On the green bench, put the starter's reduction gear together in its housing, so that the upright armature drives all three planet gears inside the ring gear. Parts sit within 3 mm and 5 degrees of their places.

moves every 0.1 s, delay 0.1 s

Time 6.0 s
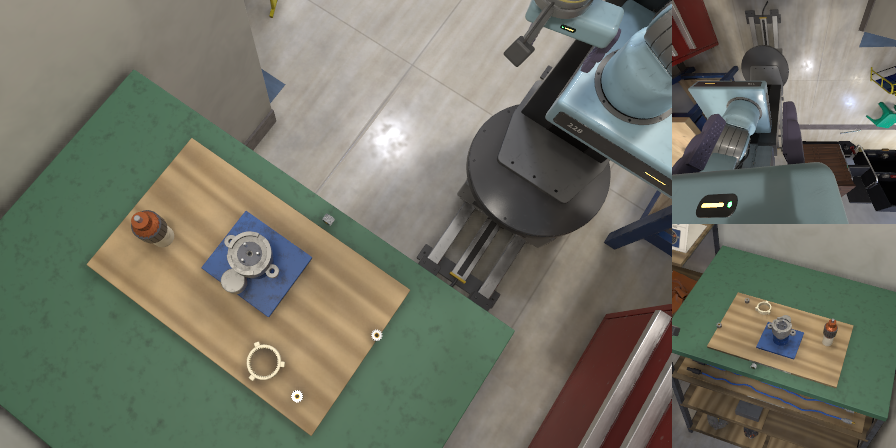C576 R567667352499600496409501542072e644599378

hold
B504500500
B515500500
B530500500
B544501499
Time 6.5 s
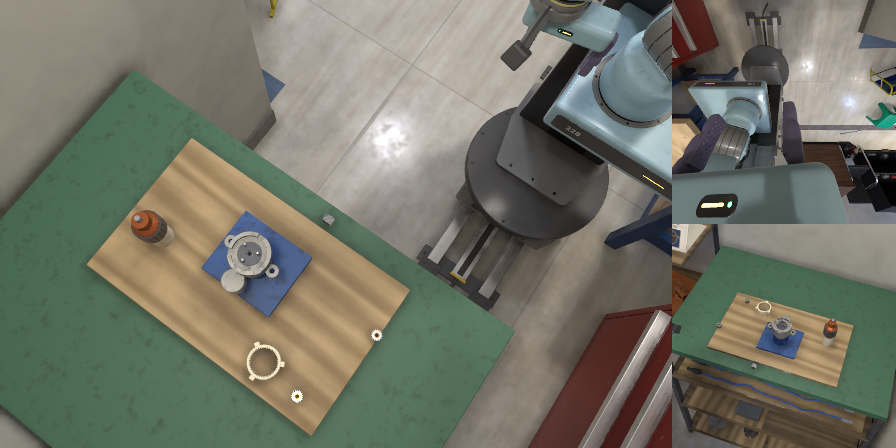C576 R564667349499600496409501542072e643599376

B552501499
B555500499
B555501499
B550501499
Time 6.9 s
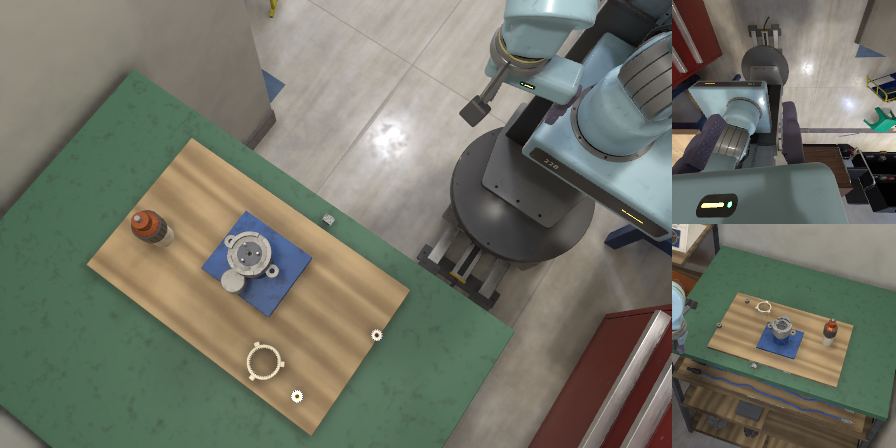C576 R551667331499600496409501542072e630599358

B540500500
B527500500
B513501500
hold
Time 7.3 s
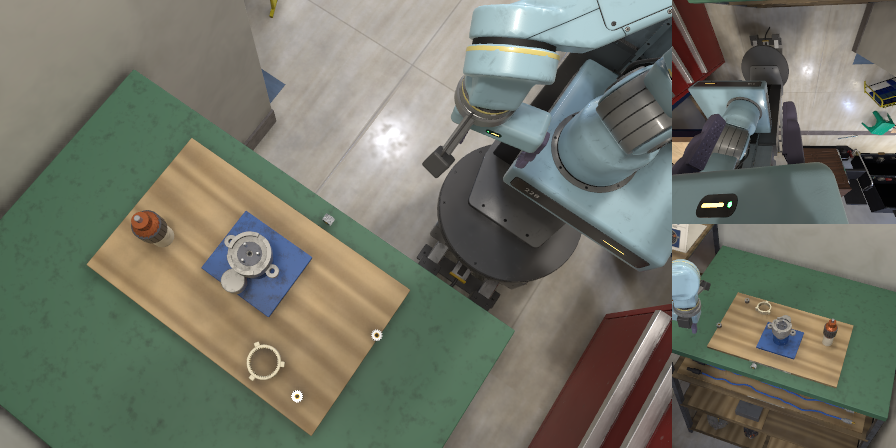C576 R542667317499600496409501542072e620599343

hold
hold
hold
hold
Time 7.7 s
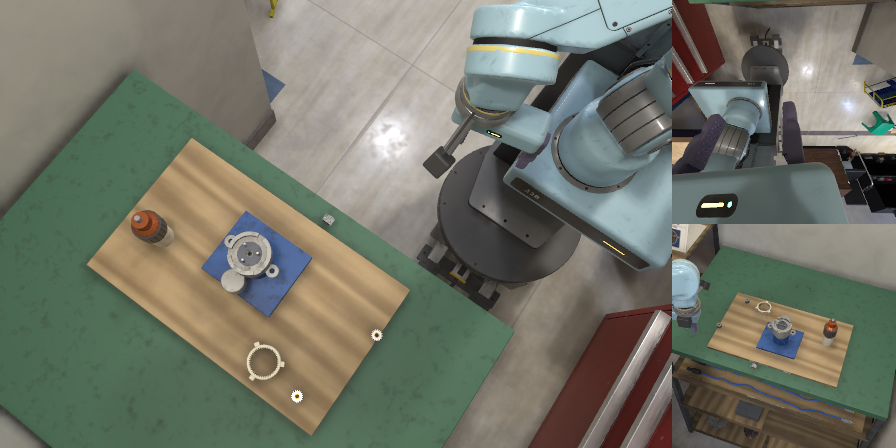C576 R542667318499600496409501542072e620599343

hold
hold
R498501494499501501460
R495504486497503503460
R491514476495506505460
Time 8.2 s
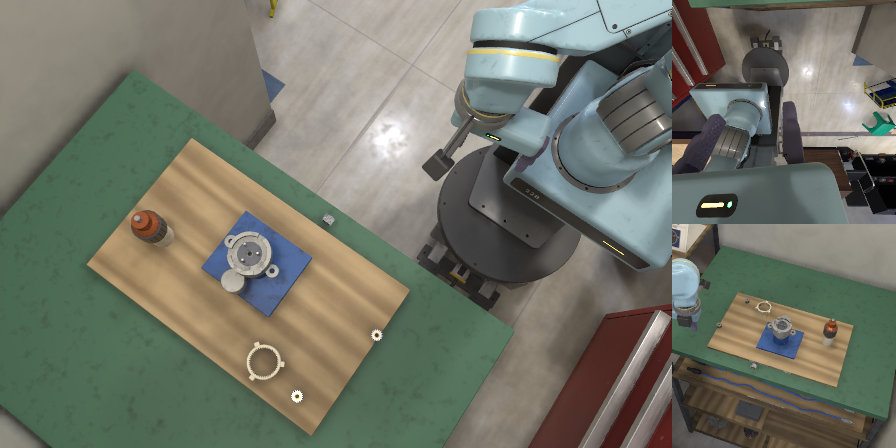C576 R541667316498600495410500543069e619599343

R488524470493508507464
R486534466491510508500
R485539465490511509500
R486541466490510510500
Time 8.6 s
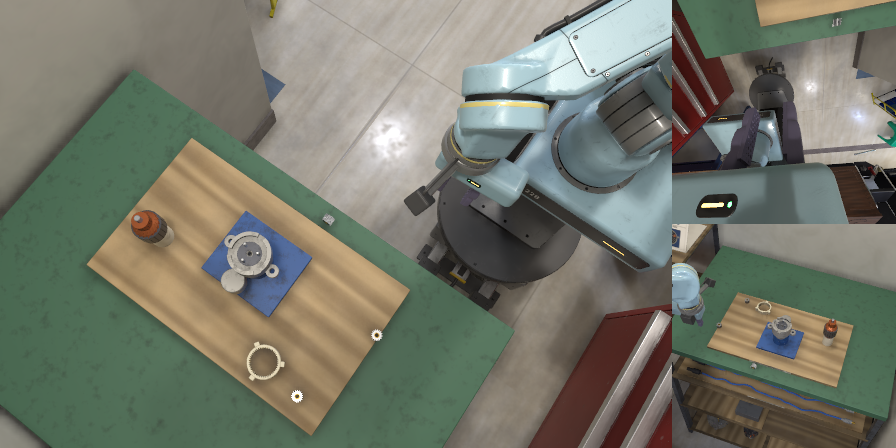C576 R536679303486598485416496555028e615599340

R486543467489510510500
R487542468489511510500
R487543468489511510500
R487544467489511510500
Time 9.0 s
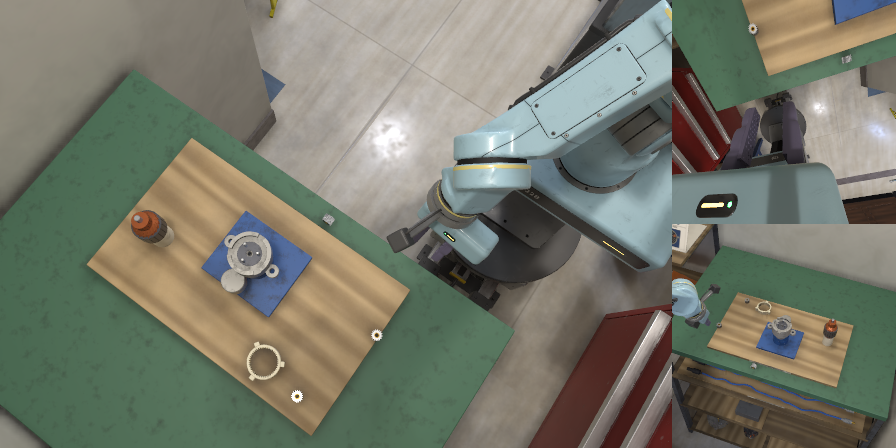C576 R529698288468591474427494568028e606601332

R486543469490511510500
R486542469490511510500
R486541469490511510500e449524484
R487538470490510509500e450528484
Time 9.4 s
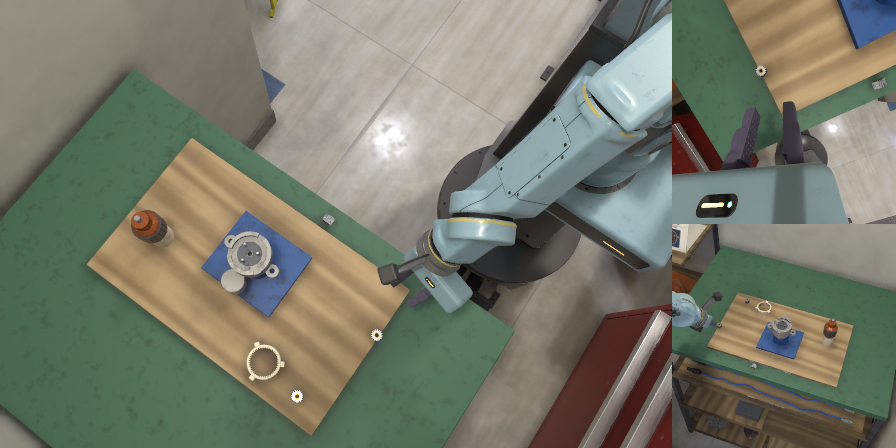C576 R523716274451581468440496580028e589607323

R489532471491508508500e454529485
R491522479493506506500e465524490
R494513486496504504500e478516493
R497505493498502502500
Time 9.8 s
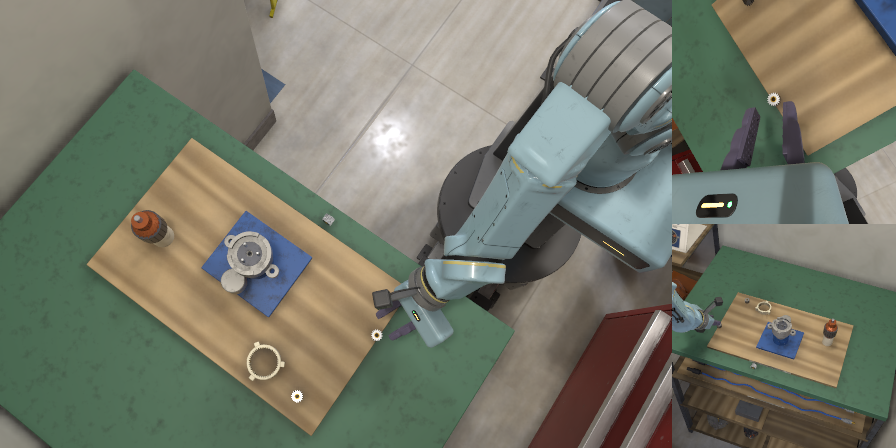C576 R519729264440572466450500587028e570619316

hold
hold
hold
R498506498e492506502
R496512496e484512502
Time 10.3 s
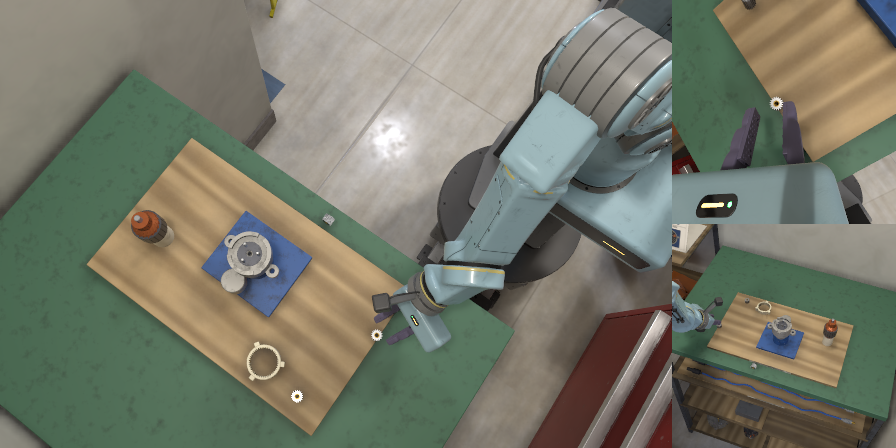C576 R518729263438571465451500587028e568621315

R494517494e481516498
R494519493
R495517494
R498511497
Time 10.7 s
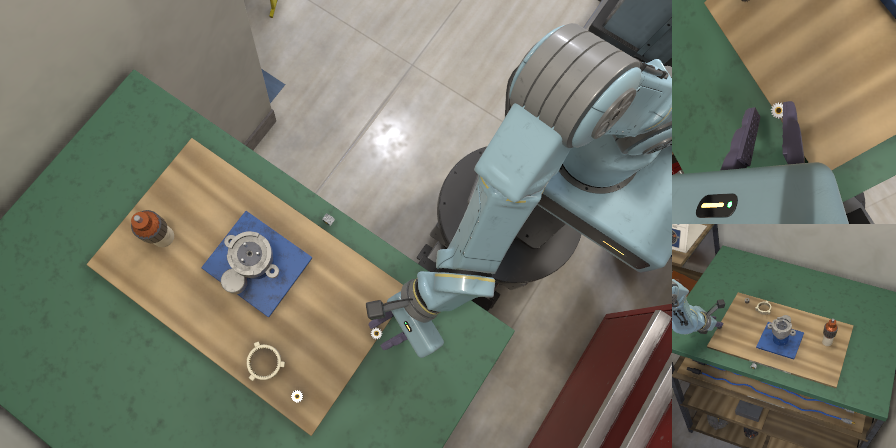C576 R516736260438571466451500587028e560627315

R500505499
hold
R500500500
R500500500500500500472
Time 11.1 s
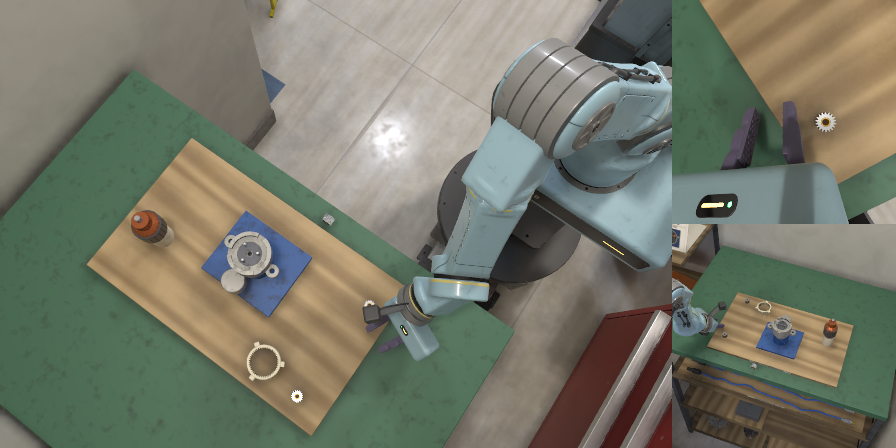C576 R515739260438571465451500587028e558630313

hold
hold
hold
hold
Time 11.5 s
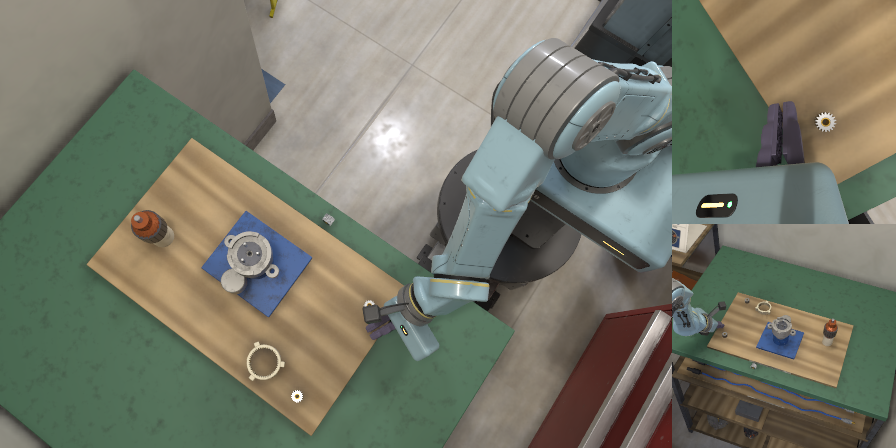C576 R515739260438571465451500587000e558630313

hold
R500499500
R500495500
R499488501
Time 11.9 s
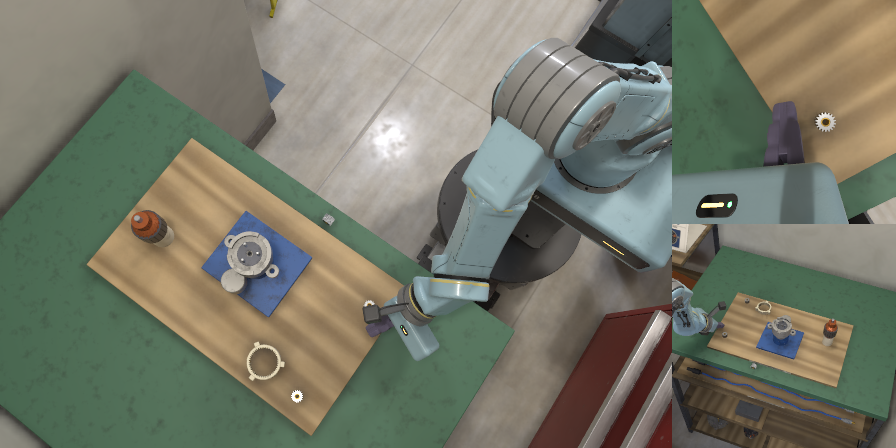C576 R515739260438571465451500587000e558630313

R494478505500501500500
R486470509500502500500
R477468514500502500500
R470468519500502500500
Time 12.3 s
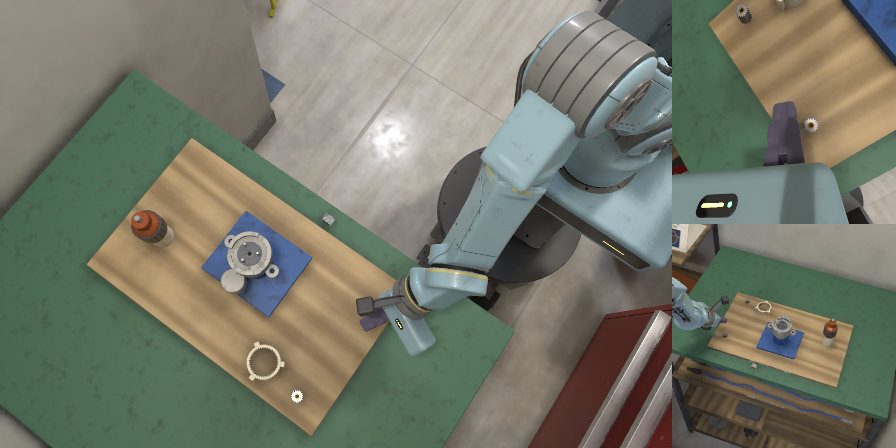C576 R511728262438571466453500588000e564624317

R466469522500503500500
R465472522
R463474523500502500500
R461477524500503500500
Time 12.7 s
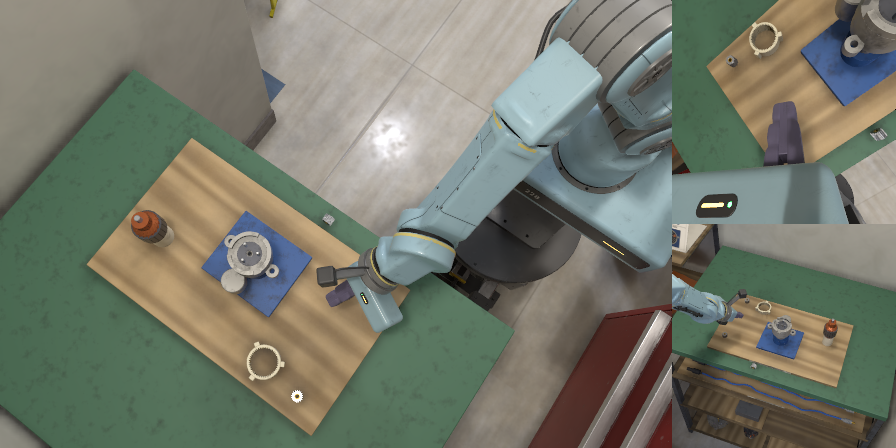C576 R496716272437571469455500590000e569618323

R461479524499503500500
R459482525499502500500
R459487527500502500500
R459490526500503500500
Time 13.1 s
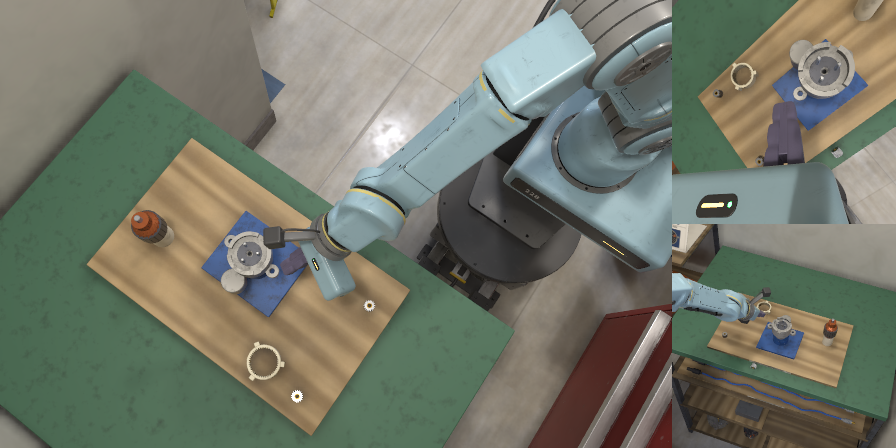C576 R479707283436571471459501591000e569617326

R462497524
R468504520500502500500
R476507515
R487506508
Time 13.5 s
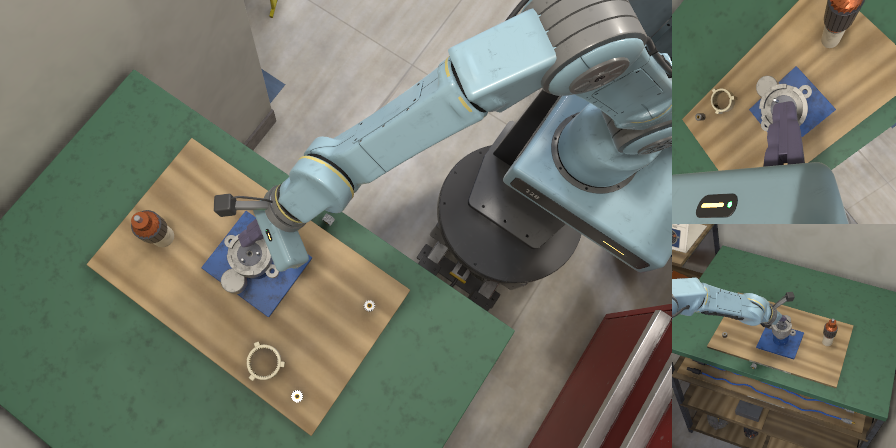C576 R464707293435571473462501593000e562622327

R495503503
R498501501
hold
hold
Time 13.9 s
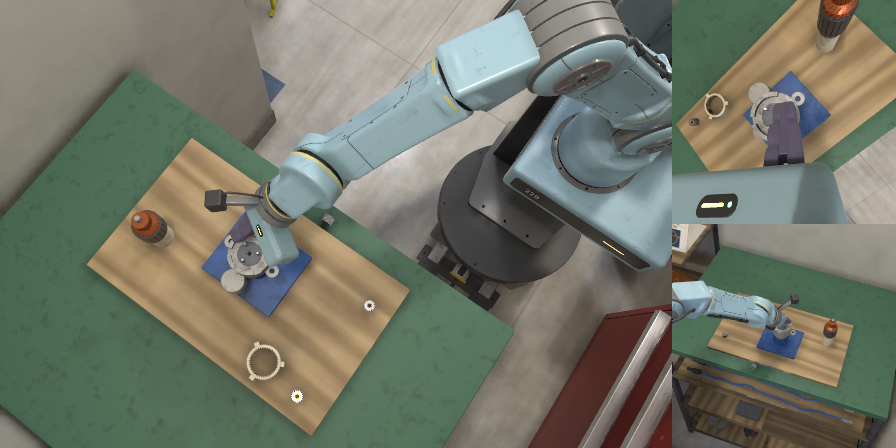C576 R461708295435571473462500593000e559624328

R507500497500500500528
R515500494500499500500
R526502489500498501500
R536508486500497500500
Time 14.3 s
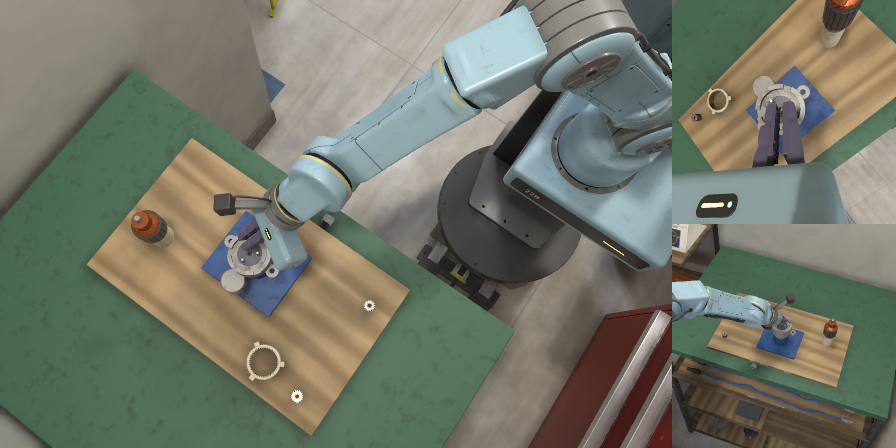C576 R466708293435571472461500592011e560623329

R542515483501496500500
R545521482501496500500e502497512
R544526482500496500500e496502509
R543529482500496500500
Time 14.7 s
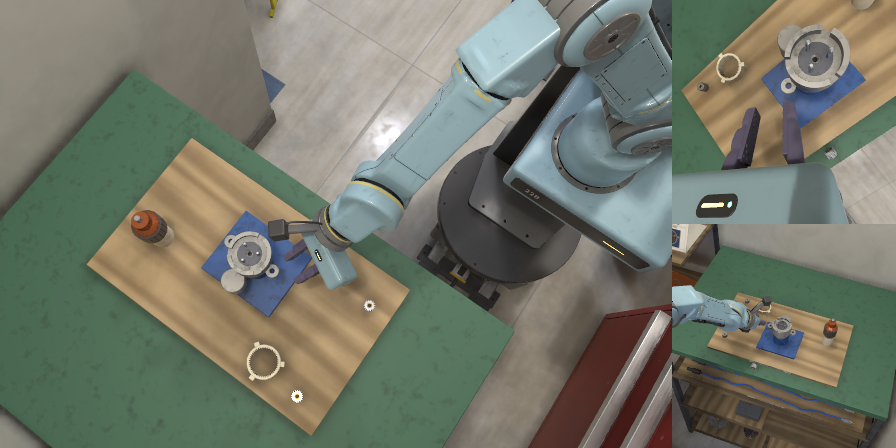C576 R484715285436571469456499590028e563620335

R541532483500496500500
R540532484500496500500
R538530485500496499500
R534525486500496499500
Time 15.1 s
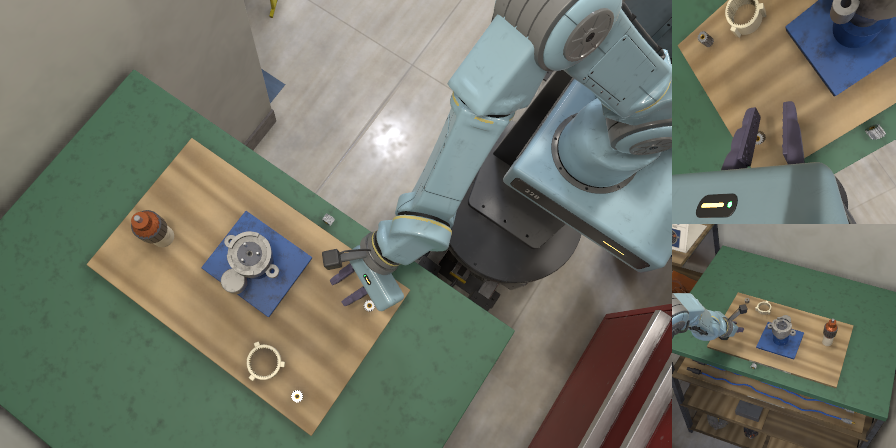C576 R502729278438570465451500587028e558624336

R526517489
R517509493500499500500
R508503497500499500500
hold
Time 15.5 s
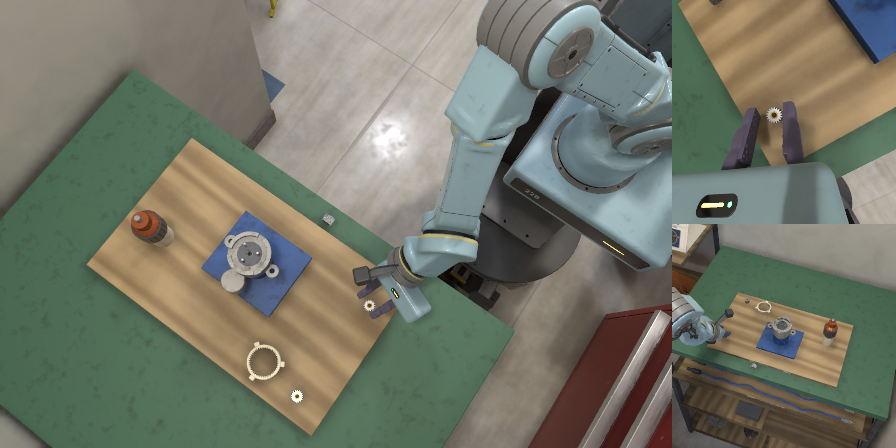C576 R512735273439571463448500585028e554628332

hold
hold
R500505498
R500509497
R500511497
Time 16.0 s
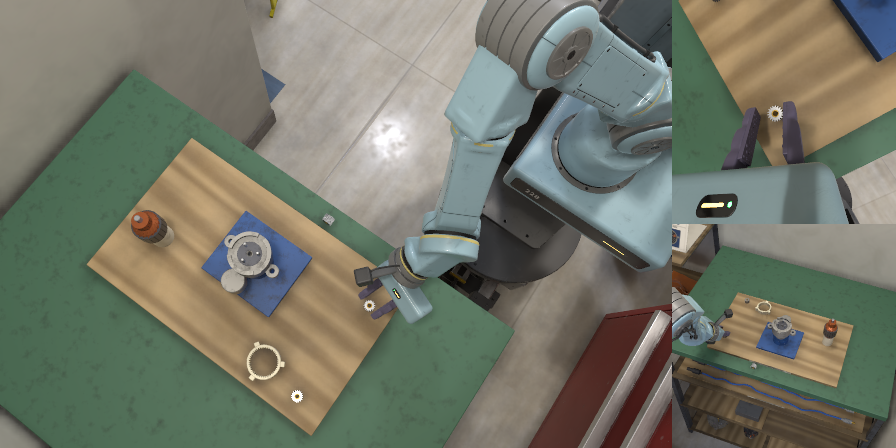C576 R512736273440571463448500585028e553629332

R500509498
R500505499
hold
hold
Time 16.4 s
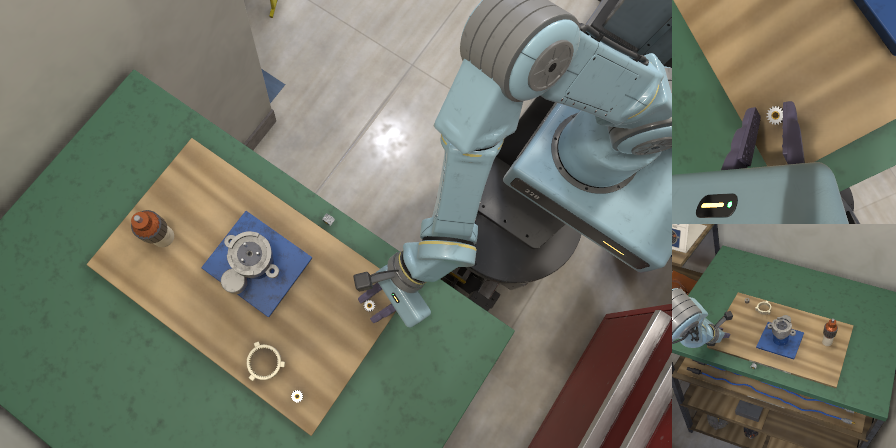C576 R512740272440571463448500585028e550632331

R500500500500500500472
hold
hold
hold
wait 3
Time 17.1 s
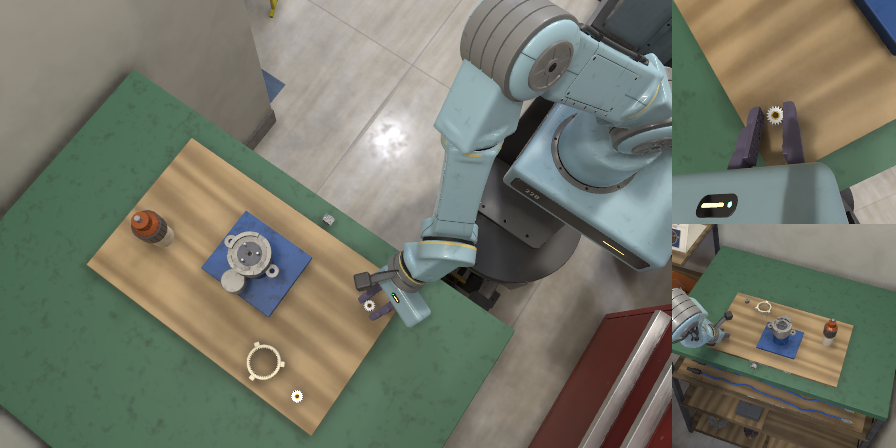C576 R512740272440571463448500585018e550632331

hold
hold
hold
R500497500
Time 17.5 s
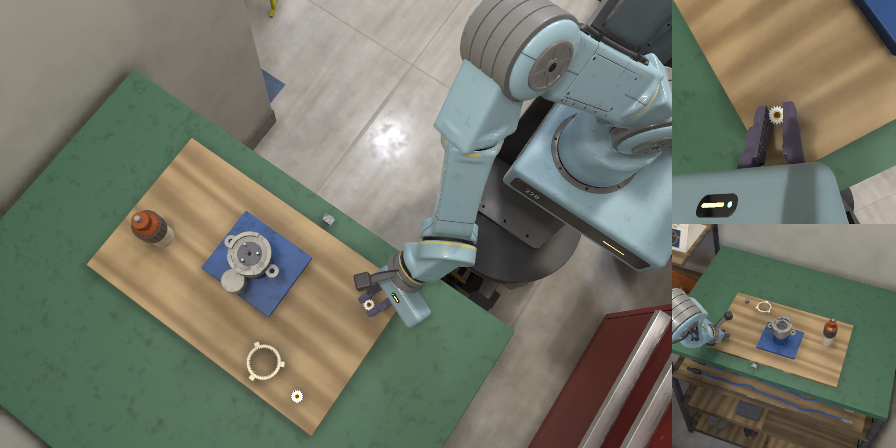C576 R512740272440571463448500585016e550632331

R500491500
R496481502500501500500
R488471505
R479465509500502500500
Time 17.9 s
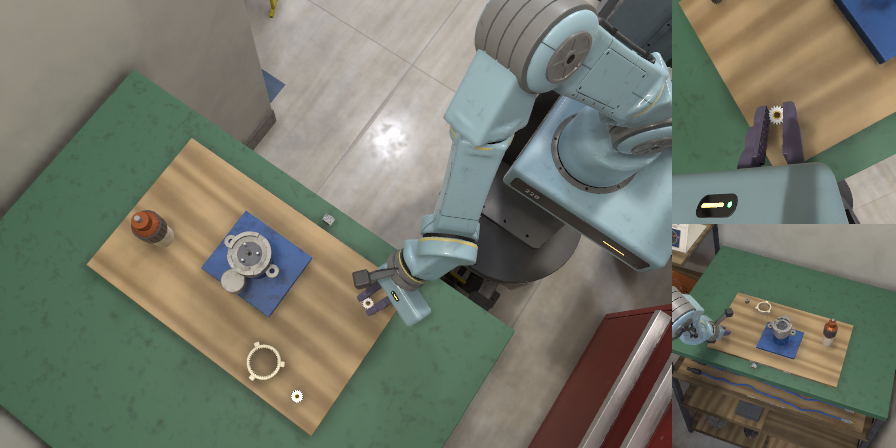C576 R511734273439571464448500586016e554629331

R471463513500503500500
R465465515500503500500
R462468516500503500500
R459471517499503500500
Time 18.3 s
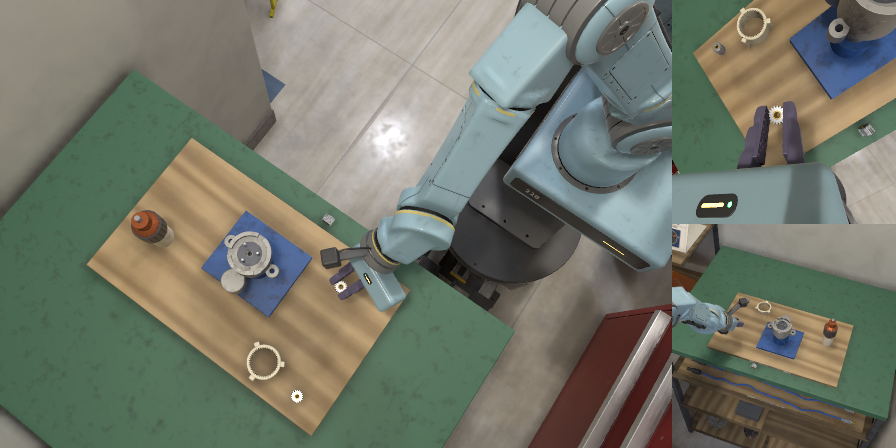C576 R498718279438571466452500588016e564619335

R457473517499503500500
R455477519500503500500
R455481518500503501500
R456489518500503501500
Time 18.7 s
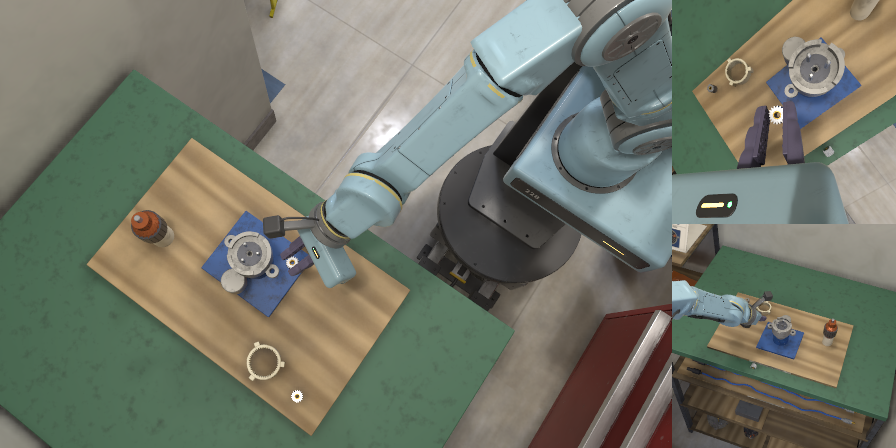C576 R479707287437571469456500590016e567617333

R458497518
R467503514500502500500
R479507510
R490506504
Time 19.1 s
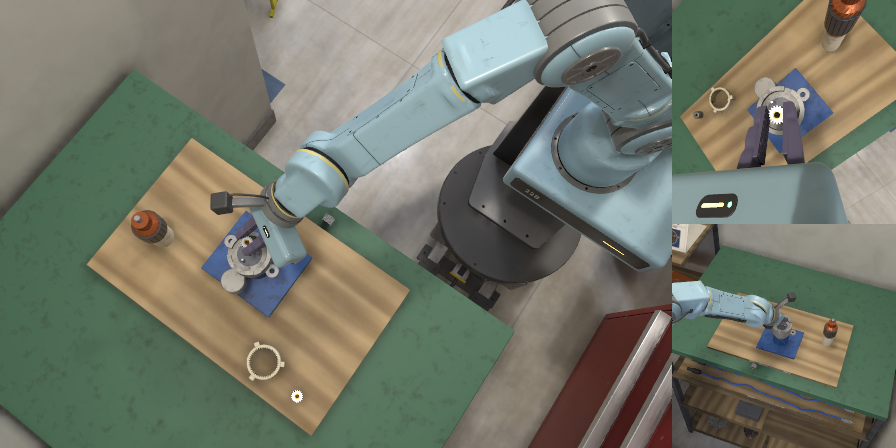C576 R463707294436571471459500591016e561623330

R497503502
hold
hold
hold
R500504500
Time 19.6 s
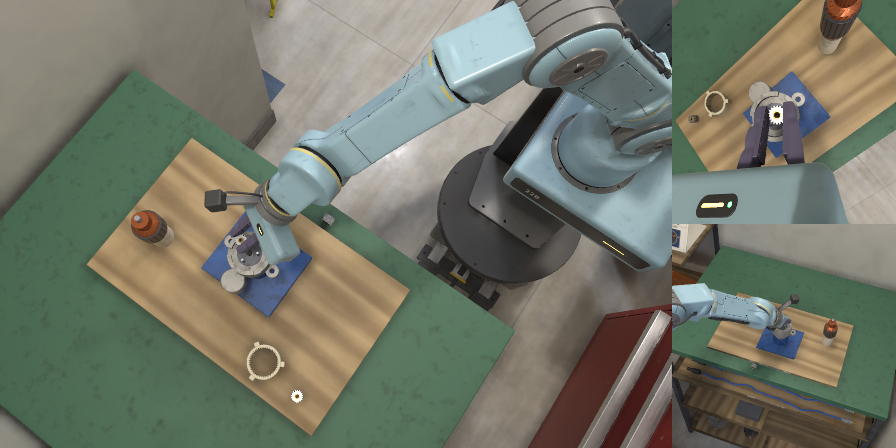C576 R461708295435571471459500591016e558624331

R500508500
R500510501500501500500
R500510501
R500510500
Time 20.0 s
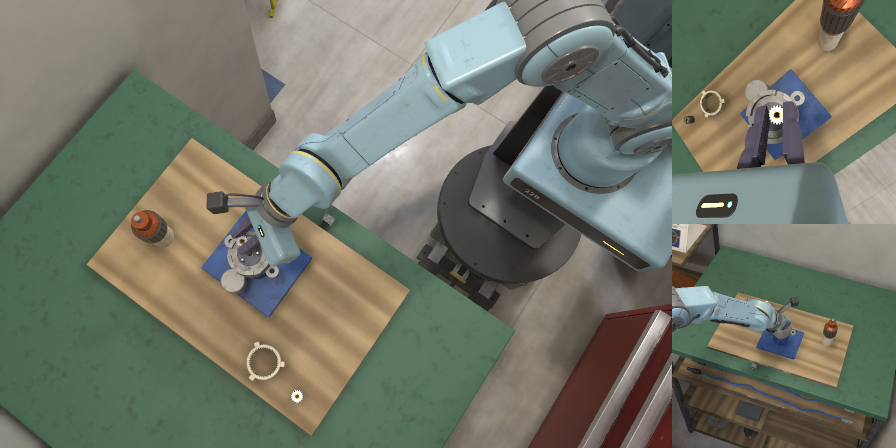C576 R461711295435571471460500592016e557625332

R500510500
R500510500
R500508500
R500504500
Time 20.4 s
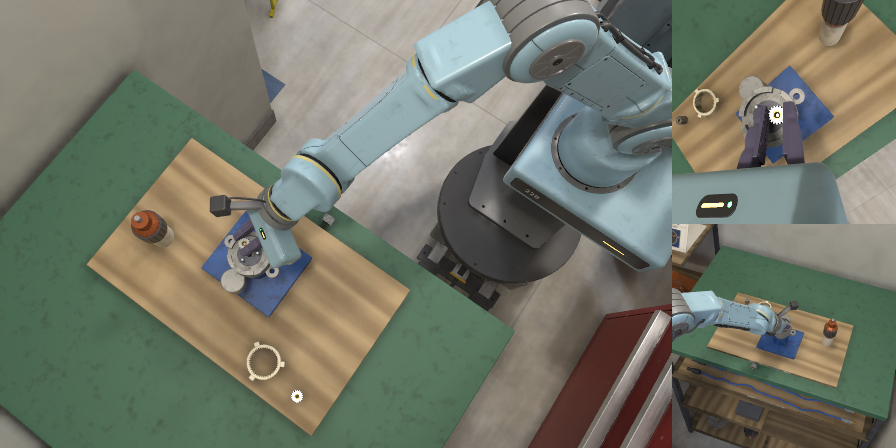C576 R461715295435571471460500592016e554628334

R500502500
hold
hold
R500501500500500500510
R500501500500500500505
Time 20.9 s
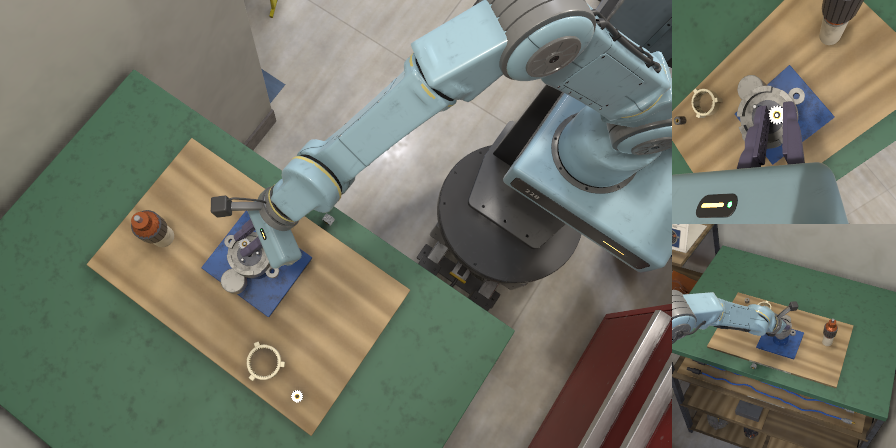C576 R461716295435570471460500592016e554628335

hold
hold
hold
R499501501
R499498501
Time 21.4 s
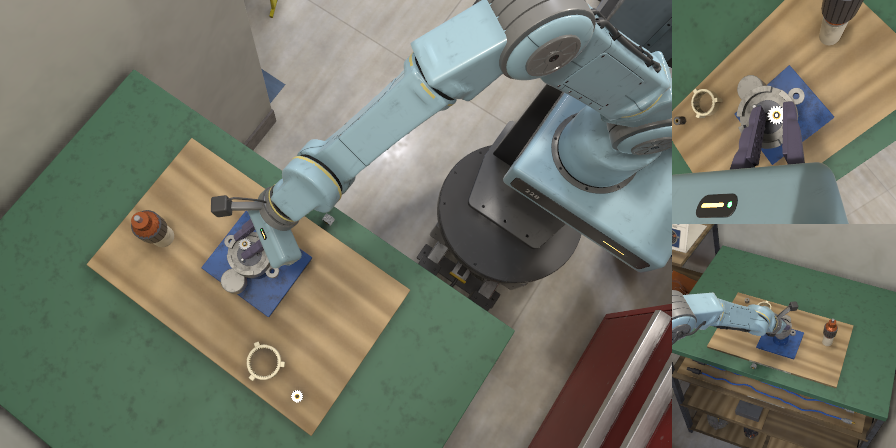C576 R461716295435570471460500592021e553628335

R499492501
R501486495500499500500
R505482488500498500500
R508486476500497500507
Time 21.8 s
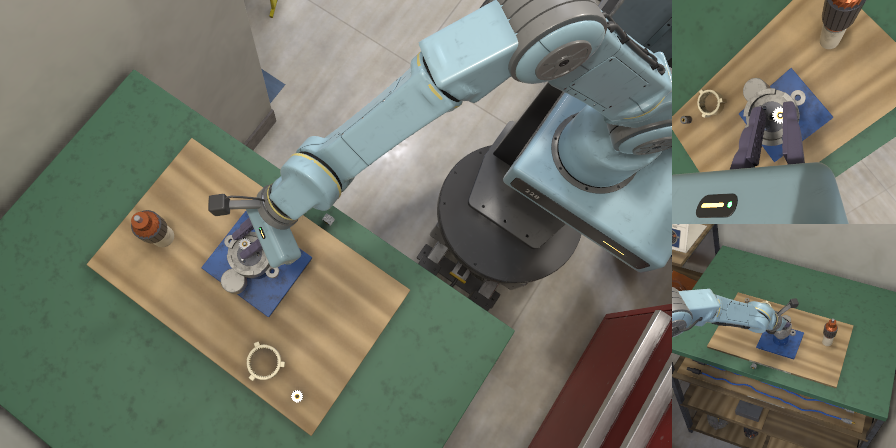C576 R461713295435570471459500591021e555627333

R512493464500496500500
R515503456500496500500
R516509455500495501500
R516513454500495501500
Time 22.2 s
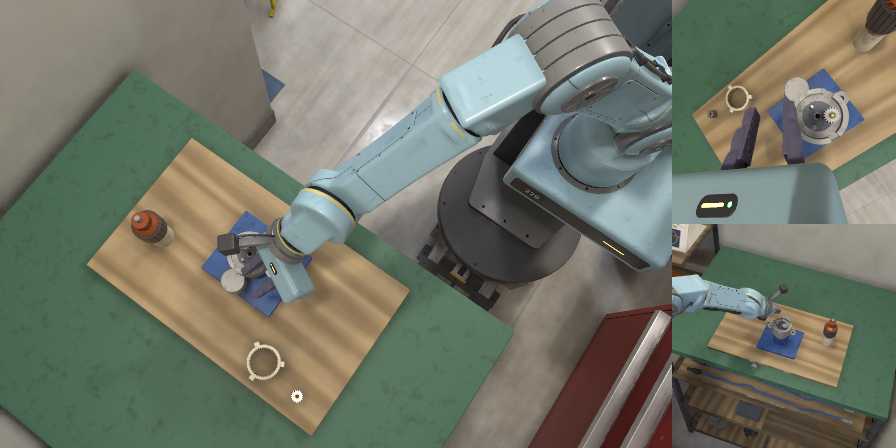C576 R467710278437570467453500588028e560625323

R515516454499495501500
R515518456499495501500
R514521458500495500500
R514523458500495500500
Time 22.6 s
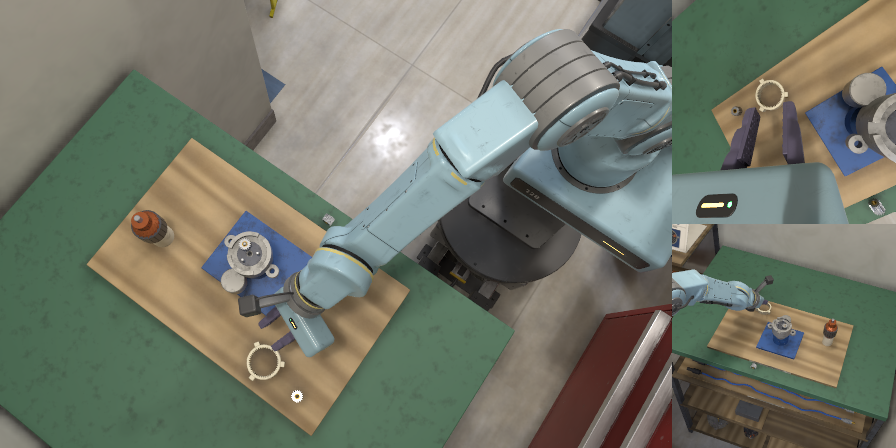C576 R473718258439569461447500585028e558629315

R514526459500495501500e491520481
R512528465499495501500e489522484
R511527470499496501500e488521488
R508523478500497500500e488519491
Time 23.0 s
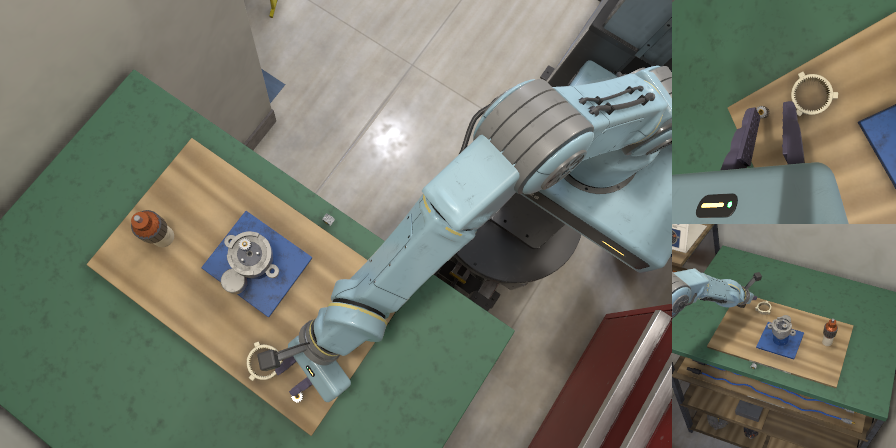C576 R479729241441568457441500581028e554638306

R505516486500497500500e491514495
R502509493
R500503498
hold
